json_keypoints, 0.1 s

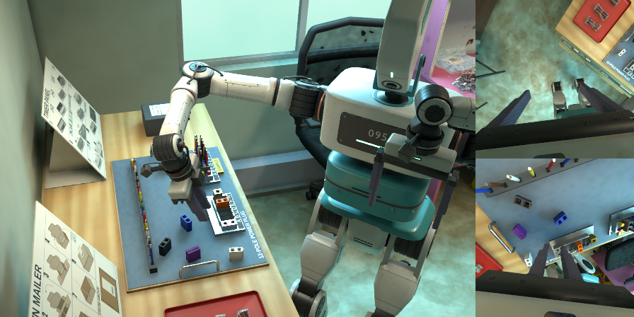R 384 -367 106, -32 17 -93, -91 -35 24, 31. L 350 130 314, 0 0 -100, 0 -100 0, 128. Base. Camera 1253 233 1035, -71 -40 -58, -51 86 2
{"right": {"points": [421.7, -387.5, 218.3, 406.9, -357.7, 100.2, 360.6, -375.3, 112.6]}, "left": {"points": [349.5, 129.8, 434.0, 349.7, 55.7, 314.1, 349.5, 203.7, 314.0]}, "base": [0.0, 0.0, 0.000]}

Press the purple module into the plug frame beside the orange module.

{"right": {"points": [453.7, -386.8, 212.1, 428.3, -347.0, 98.9, 387.9, -376.3, 109.1]}, "left": {"points": [349.7, 129.9, 434.0, 349.7, 55.7, 314.1, 349.6, 203.7, 313.9]}, "base": [-0.2, 0.0, 0.000]}
